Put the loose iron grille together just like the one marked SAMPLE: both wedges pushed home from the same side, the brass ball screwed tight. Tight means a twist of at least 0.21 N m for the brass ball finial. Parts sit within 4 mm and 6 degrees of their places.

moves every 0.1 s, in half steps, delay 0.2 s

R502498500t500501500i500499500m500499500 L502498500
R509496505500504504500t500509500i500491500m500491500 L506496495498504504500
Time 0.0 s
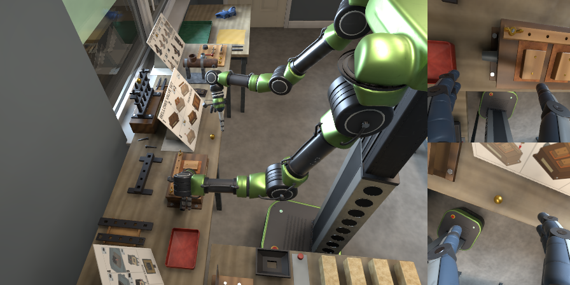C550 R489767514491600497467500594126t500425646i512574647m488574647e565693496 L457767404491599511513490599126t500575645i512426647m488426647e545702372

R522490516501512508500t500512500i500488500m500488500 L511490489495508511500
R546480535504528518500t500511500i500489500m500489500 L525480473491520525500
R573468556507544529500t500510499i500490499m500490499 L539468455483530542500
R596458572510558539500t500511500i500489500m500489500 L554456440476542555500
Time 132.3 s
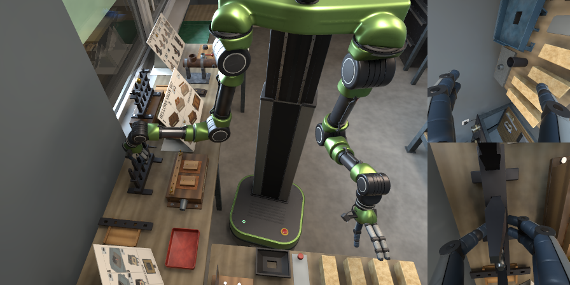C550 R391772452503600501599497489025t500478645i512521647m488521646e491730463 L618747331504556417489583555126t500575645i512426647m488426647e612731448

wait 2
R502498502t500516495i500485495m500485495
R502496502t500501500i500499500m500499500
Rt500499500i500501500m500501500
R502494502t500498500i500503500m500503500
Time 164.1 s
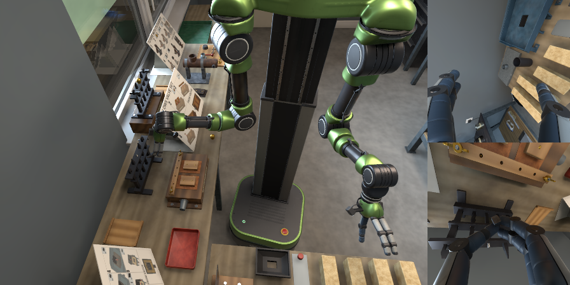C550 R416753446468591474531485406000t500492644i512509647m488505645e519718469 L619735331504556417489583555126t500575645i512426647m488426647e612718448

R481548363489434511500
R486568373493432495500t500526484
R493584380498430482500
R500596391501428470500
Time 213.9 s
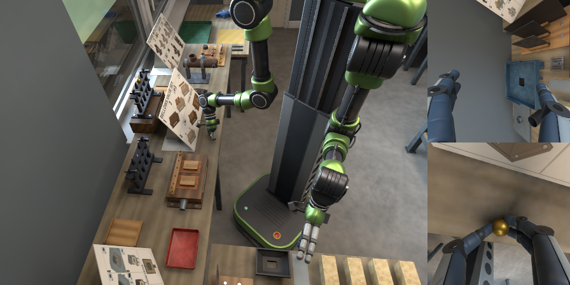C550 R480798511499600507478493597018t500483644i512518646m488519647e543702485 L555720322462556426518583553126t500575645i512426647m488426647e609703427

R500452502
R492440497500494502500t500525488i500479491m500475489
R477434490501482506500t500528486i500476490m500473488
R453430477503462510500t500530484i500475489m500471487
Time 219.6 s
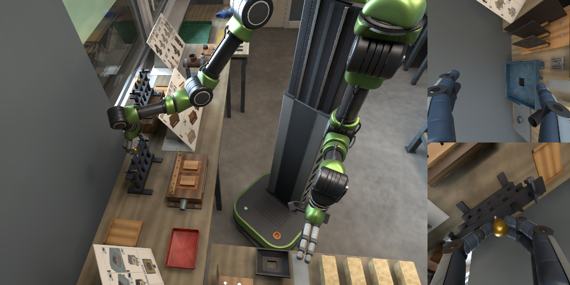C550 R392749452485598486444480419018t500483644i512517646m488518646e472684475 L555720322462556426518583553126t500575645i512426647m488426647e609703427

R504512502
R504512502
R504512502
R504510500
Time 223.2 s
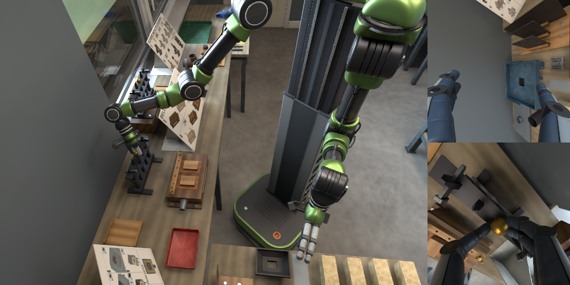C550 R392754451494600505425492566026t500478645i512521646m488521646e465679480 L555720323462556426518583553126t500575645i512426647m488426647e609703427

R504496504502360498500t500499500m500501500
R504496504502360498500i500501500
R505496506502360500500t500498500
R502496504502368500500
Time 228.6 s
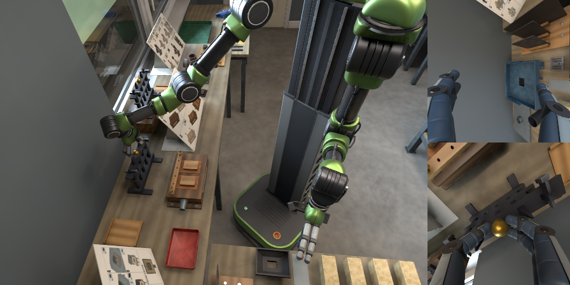C550 R392754452496600495442493419023t500480646i512519646m488520647e462674470 L555720322462556426518583553126t500575645i512426647m488426647e609703427

R504498498500626500500t500514494i500490497m500488496
R504496498500636500500t500515494i500489497m500486495
R504496498500640498500t500515494i500489496m500485494
R504496500498640500500t500516494i500487496m500483494
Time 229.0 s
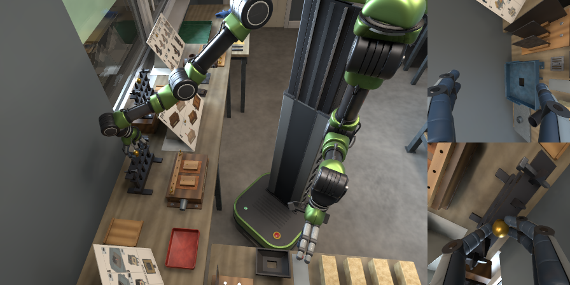C550 R392754451493600497411492455019t500483644i512518646m488520646e459671472 L555720322462556426518583553126t500575645i512426647m488426647e609703427

R504496500498640500500t500516493
R504496498498640500500
R502496498498640500500
R502496498498634500500
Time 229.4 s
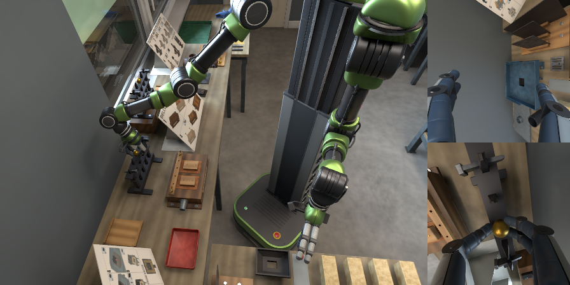C550 R392754451493600504407492537018t500483644i512517646m488519646e461675477 L555720323462556426518583553126t500575645i512426647m488426647e609703427

R502496500496594500500
Rt500515494i500489496m500485494
R502496500498516502500
hold
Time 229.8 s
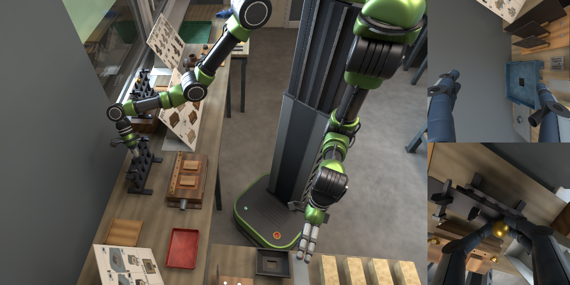C550 R392754450498600507460493591018t500483644i512517646m488519646e470684482 L555720323462556426518583553126t500575645i512426647m488426647e609703427

Rt500512496i500491497m500487496
Rt500507498i500495499m500492498
R504496500500498500500t500503499i500498499m500497499
R504496500500494500500t500499500i500501500m500501500
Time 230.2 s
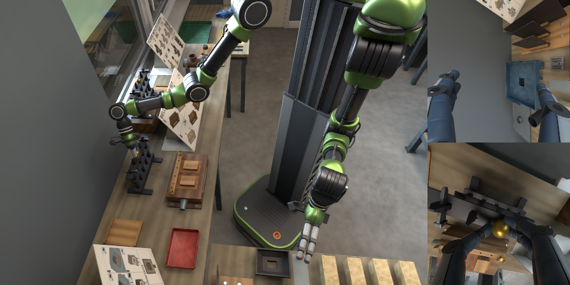C550 R392754450498600507466493594019t500482644i512517646m488519646e471685482 L555720323462556426518583553126t500575645i512426647m488426647e609703427

R504496500500492500500t500498500i500502500m500502500
R504496502500484500500t500498500i500502500m500502500
R504498502500446500500
R504498504500404502500
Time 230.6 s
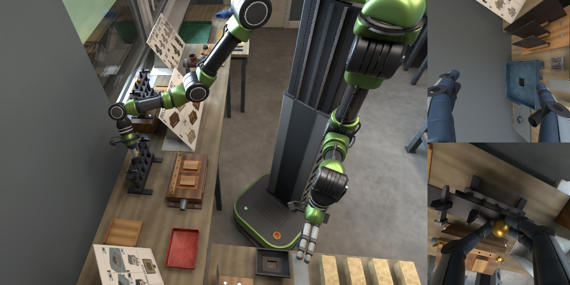C550 R392754450498600507463493593023t500480645i512519646m488522647e471684482 L555720323462556426518583553126t500575645i512426647m488426647e609703427

R504498504500374500500
R504498504500364500500
R504496502502362498500
R506496501502360498500
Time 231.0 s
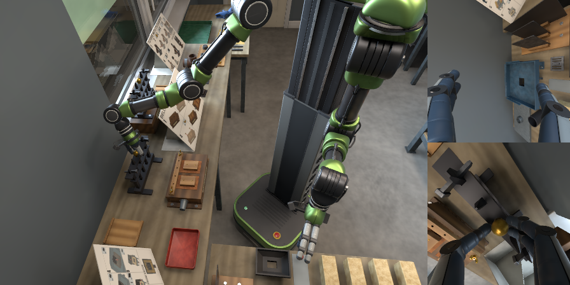C550 R392754451493600504419492557025t500479645i512521646m488522647e465679480 L555720323462556426518583553126t500575645i512426647m488426647e609703427

R506494503502360498500i500501500
R505494506502360498500t500499500
R504496504502360500500
R502496504502368500500
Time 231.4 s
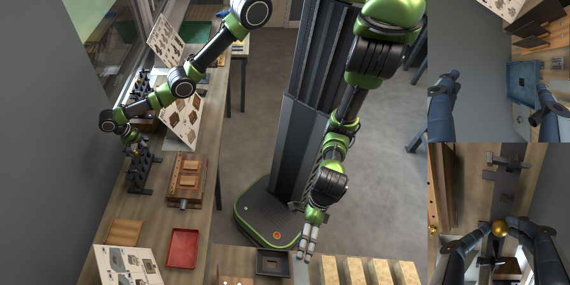C550 R392754451493600498403492476025t500479645i512521646m488522647e458671474 L555720322462556426518583553126t500575645i512426647m488426647e609703427

R502498504502408500500t500498500i500501500
R502498502502454500500
hold
hold
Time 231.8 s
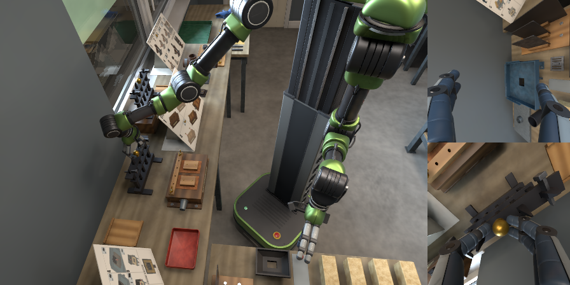C550 R392754452496600494441493420027t500478645i512522646m488522647e462674471 L555720323462556426518583553126t500575645i512426647m488426647e609703427

hold
Rt500502501i500497501m500495500
R504498502500504500500t500503501i500496501
R504498502500508500500t500503501i500496500
R504496502500518500500t500502499i500498499m500498499
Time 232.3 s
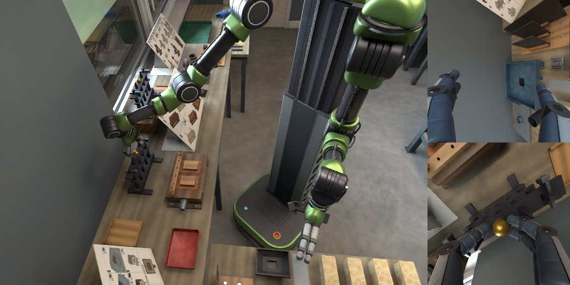C550 R392754452496600495443493418028t500477645i512522646m488522647e462674470 L555720322462556426518583553126t500575645i512426647m488426647e609703427

R504498500500554500500t500507497i500495497m500493497
R504498498498596502500t500509496i500493497m500491497
R504496498498626502500t500510497i500493498m500491497
R506496497500636500500t500513495i500490497m500488496
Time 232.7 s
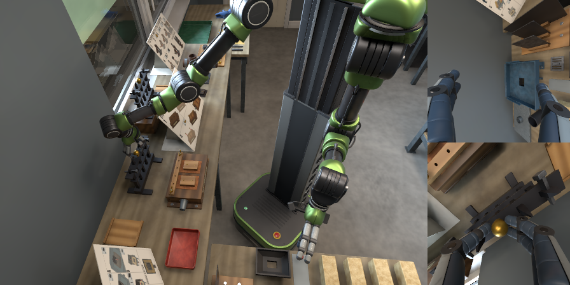C550 R392754452495600495433493426022t500480645i512519646m488519647e461673470 L555720322462556426518583553126t500575645i512426647m488426647e609703427

R504496498500638498500t500516494i500488496m500485495
R504496498498640498500t500517493i500486495m500484494
R504496498498640500500
R504496498498640500500t500517493i500486495m500484494
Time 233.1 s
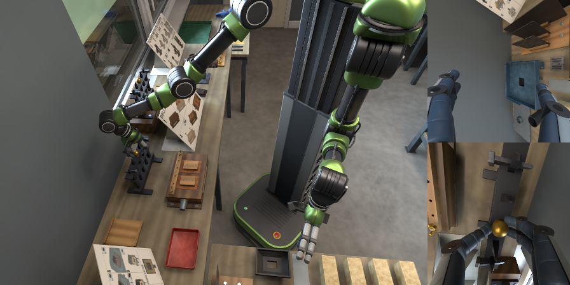C550 R392754451492600501400492495019t500482644i512517646m488518646e458671474 L555720323462556426518583553126t500575645i512426647m488426647e609703427

R502496498498640500500
R502496498498632500500
R502494498498594502500
R502494500498548502500t500516494i500487496
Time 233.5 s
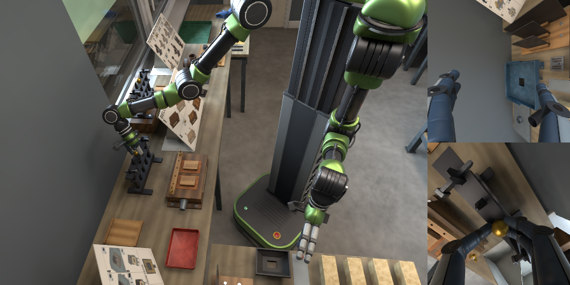C550 R392754451495600506431492572019t500482644i512517646m488518646e465680480 L555720323462556426518583553126t500575645i512426647m488426647e609703427

Rm500485495
R502496500t500510497i500492498m500489497
hold
Rt500507497i500494498m500492497
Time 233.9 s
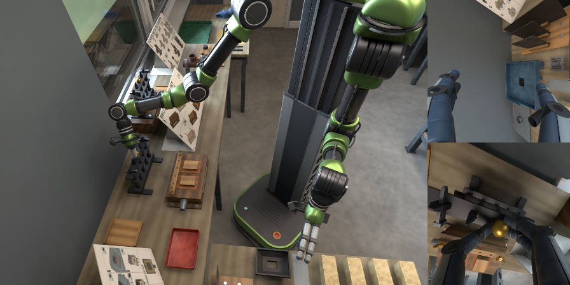C550 R392754451498600507466493594019t500482644i512517646m488518646e471685482 L555720323462556426518583553126t500575645i512426647m488426647e609703427

R504496500500498500500t500503499i500498499m500497499
R504496500500496500500t500500499i500501500m500501500
R504496500500492500500t500499500i500502500m500502500
R502496500500484500500t500497500i500503500m500503500
R504498502500446502500t500498500
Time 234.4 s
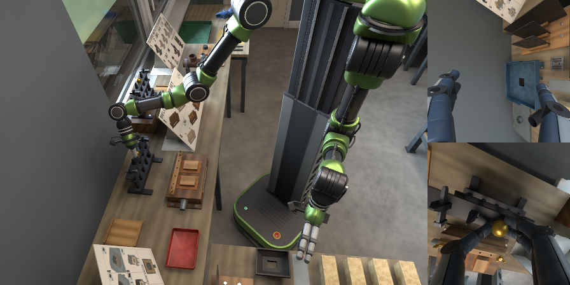C550 R392754450498600507465493593021t500480644i512518646m488519647e471685482 L555720323462556426518583553126t500575645i512426647m488426647e609703427

R504498504500404502500
R506498503500374500500t500501500
R504496504500364498500t500501500
R504496504500362498500t500500501i500501500m500501500
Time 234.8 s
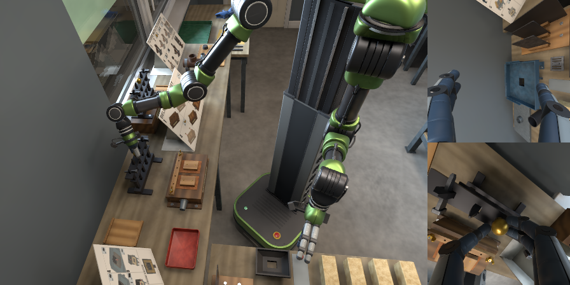C550 R392754451495600506440492579026t500478644i512521646m488521647e467682481 L555720323462556426518583553126t500575645i512426647m488426647e609703427

R506496503502360498500
R506496503502360498500t500498500
R504496504502360498500t500498500i500501500
R502496504502360500500
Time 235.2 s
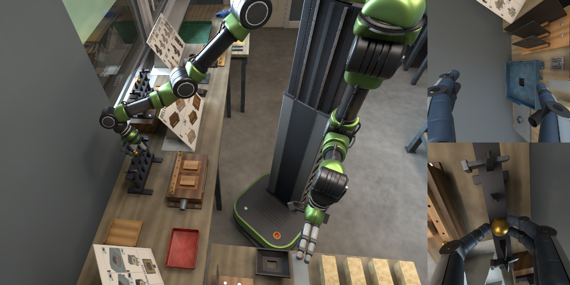C550 R392754451492600500401492508027t500478645i512522646m488522647e459673475 L555720322462556426518583553126t500575645i512426647m488426647e609703427

R502496504502368500500
R502496504502408500500
hold
R502498502502486502500
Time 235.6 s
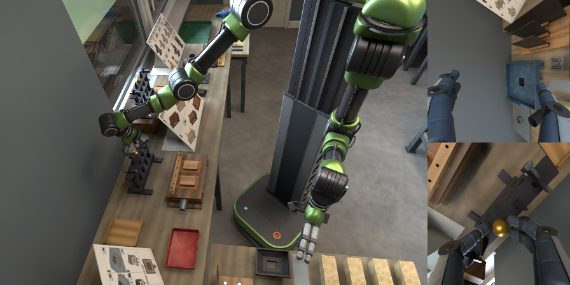C550 R392754452495600494428492431029t500476645i512523646m488523647e461673471 L555720322462556426518583553126t500575645i512426647m488426647e609703427

hold
hold
R502498500500502500500t500503500i500496500m500495499
R504498500500504500500t500504500
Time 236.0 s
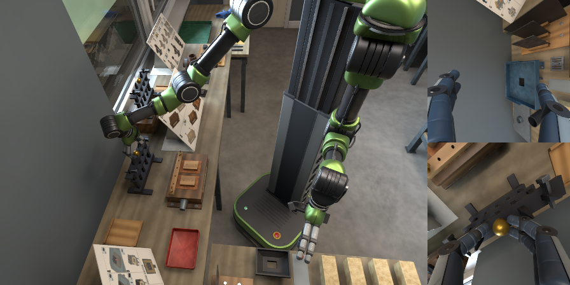C550 R392754452496600495443493418029t500476645i512523646m488523647e463674470 L555720323462556426518583553126t500575645i512426647m488426647e609703427

R504498500500508500500i500495500
R504498502500516500500t500499500i500501500m500499500
R504498500500554500500t500506497i500495498m500494498
R504498500498596502500t500513494i500490496m500489496
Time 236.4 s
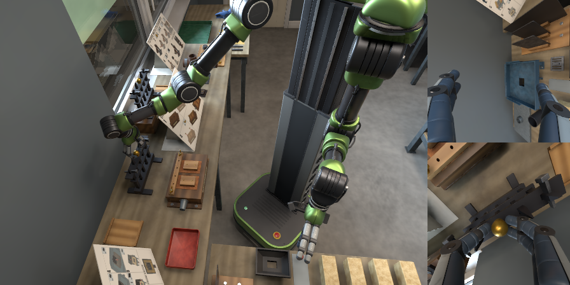C550 R392754452496600495442493419023t500479645i512519646m488520646e462674470 L555720322462556426518583553126t500575645i512426647m488426647e609703427

R504498498498626502500t500510497i500493498m500491497
R504496500500636500500t500512496i500492497m500489496
R504496498500640498500t500514495i500489496m500486495
R504496498498640498500t500517493i500487495m500484494
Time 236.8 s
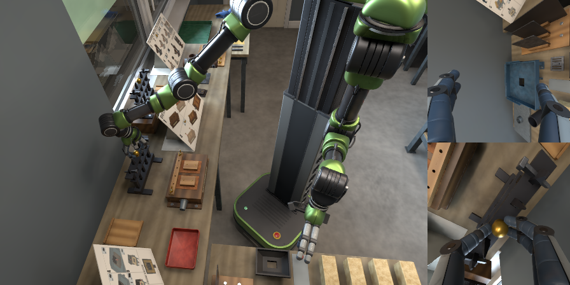C550 R392754451493600497411492455020t500481643i512517645m488519646e459671472 L555720322462556426518583553126t500575645i512426647m488426647e609703427

R504496498498640500500t500519492i500485494m500482493
R504496498498640500500t500521490i500483493m500480492
R502496498498640500500t500521490
R502496498496634502500
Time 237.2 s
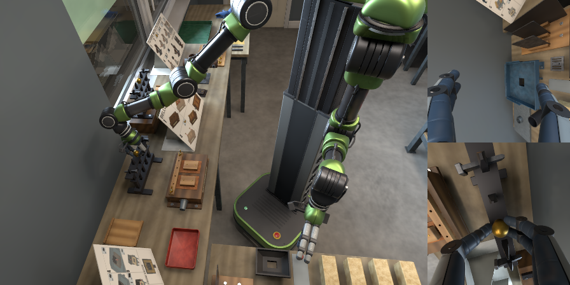C550 R392755451493600504407492537019t500482643i512517645m488519646e461675477 L555720323462556426518583553126t500575645i512426647m488426647e609703427

R502494498496594502500t500520491
hold
R502494500498516502500
hold
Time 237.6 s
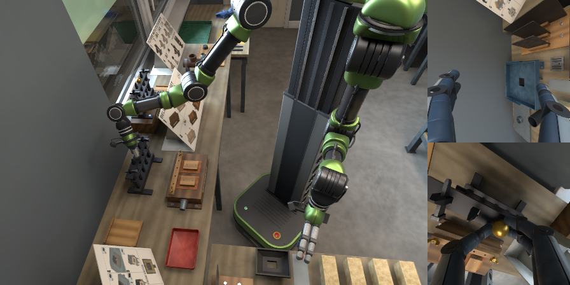C550 R392755451498600507460492591018t500483643i512517645m488519646e470684482 L555720323462556426518583553126t500575645i512426647m488426647e609703427

Rt500515494i500488495m500484494
Rt500509497i500492498m500489497
R502494500500498500500t500503499i500497499m500496499
R504496500500494500500t500499500i500501500m500501500
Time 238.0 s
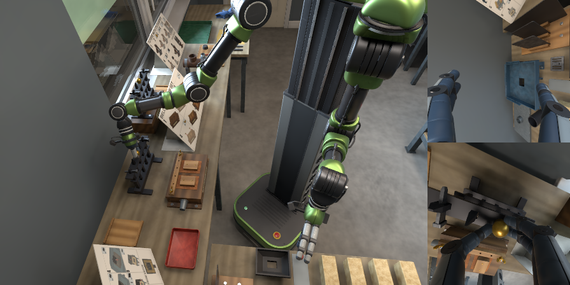C550 R392755451497600507466493594019t500482643i512517645m488519646e471685482 L555720323462556426518583553126t500575645i512426647m488426647e609703427

R504496500500492500500t500498500i500502500m500502500
R504496500500484500500
R504496502500446500500
R504498502500404500500
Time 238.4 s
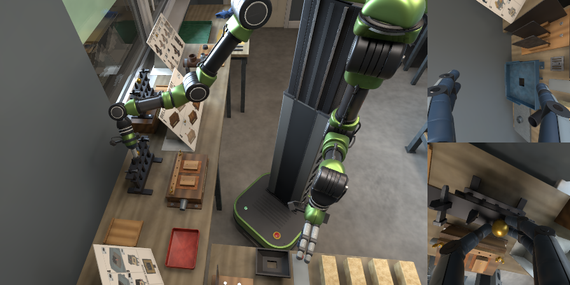C550 R392754450497600506463493593024t500480644i512519646m488521647e471685482 L555720323462556426518583553126t500575645i512426647m488426647e609703427

R504498504500374500500i500499499
R506498503502364500500t500501499
R506498503502362498500
R506496503502360498500
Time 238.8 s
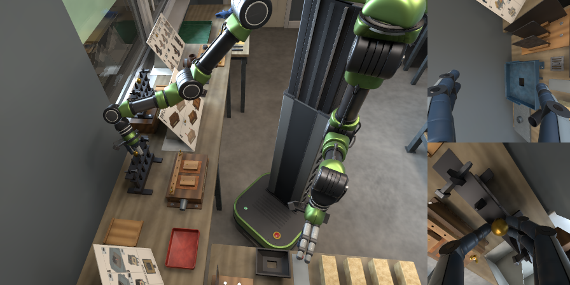C550 R392754451493600504419492557024t500479644i512520646m488521646e464679480 L555720323462556426518583553126t500575645i512426647m488426647e609703427

R504494504500360498500
R504496504500360498500
R504496504502360500500i500499500
R502496504502368500500
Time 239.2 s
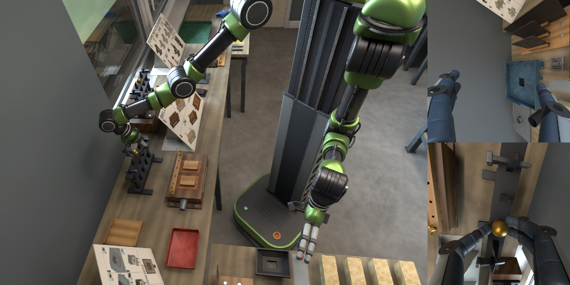C550 R392754451493600498403492476024t500480643i512520645m488521646e458671474 L555720322462556426518583553126t500575645i512426647m488426647e609703427

R502496504502408500500t500501500
R504498502502454500500
hold
hold
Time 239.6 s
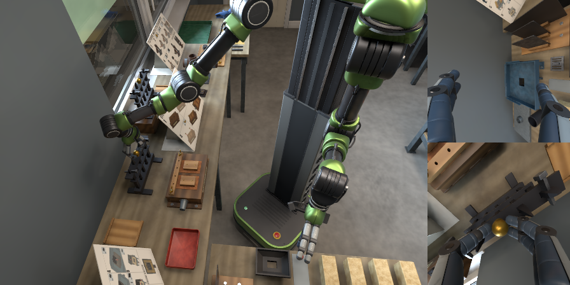C550 R392754452496600494441493420024t500480643i512520645m488521646e462674471 L555720322462556426518583553126t500575645i512426647m488426647e609703427

hold
Rt500495502i500498501
R502498500500504500500
R502498500500508500500t500496502i500502501
R502496500500518500500t500511496i500493497m500490497
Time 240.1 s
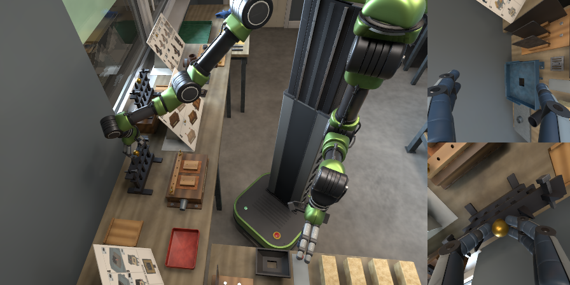C550 R392754452496600494443493418025t500478644i512519646m488521646e463674470 L555720323462556426518583553126t500575645i512426647m488426647e609703427

R504498500500554500500t500525490i500483493m500480493
R506498499500596500500t500532483i500476489m500474489
R504496500500626502500t500527486i500479491
R506496499500636500500t500526487i500479491
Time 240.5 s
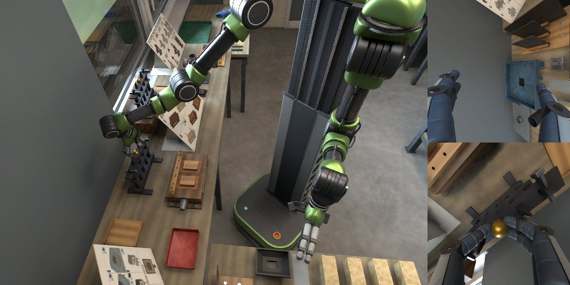C550 R392754451495600495428493431018t500482643i512516645m488519646e461673470 L555720322462556426518583553126t500575645i512426647m488426647e609703427

R504496498498640500500t500524489
R504496498498640500500i500480492m500476490
R504496498498640500500t500523489i500481492
R504496498498640500500m500477491
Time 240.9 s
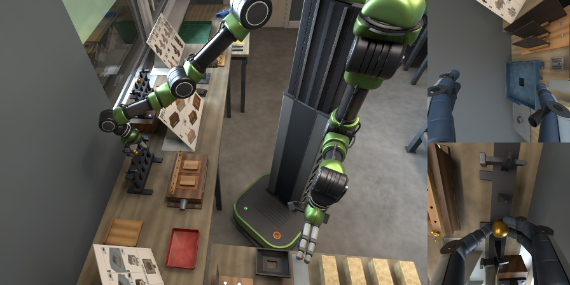C550 R392755451492600501401492506018t500483643i512516645m488518646e458671474 L555720323462556426518583553126t500575645i512426647m488426647e609703427

R502496498496640500500t500522490i500481493
R502496498496632500500
R502496498496594500500
Rt500521491i500483493m500479491
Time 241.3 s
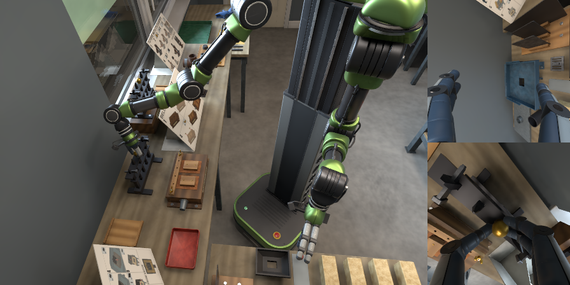C550 R392755451496600507439492579018t500483643i512516645m488518646e465680480 L555720323462556426518583553126t500575645i512426647m488426647e609703427

hold
R504496500t500520491i500484493
Ri500484494m500480492
Rt500520492
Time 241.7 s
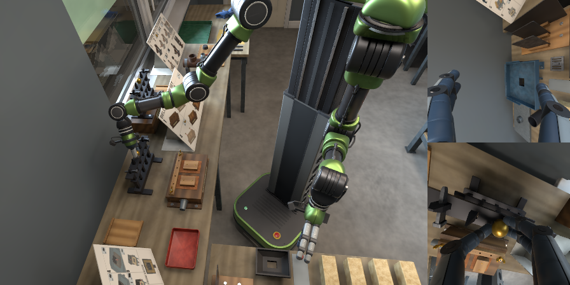C550 R392755451498600507466493594018t500482643i512516645m488518646e471684482 L555720323462556426518583553126t500575645i512426647m488426647e609703427

Rt500515494i500488495m500485494
Rt500505499i500496499m500495499
R504496500500496500500t500499500i500501500m500501500
R504496500500494500500t500498500i500502500m500502500
R504498500500484500500
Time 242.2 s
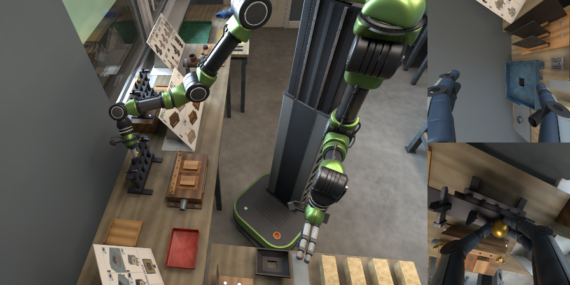C550 R392754450497600506465493594019t500481644i512517646m488519646e471685482 L555720323462556426518583553126t500575645i512426647m488426647e609703427

R504498502502446500500
R504498502502404500500
R504498504500374500500
R504498504500364498500
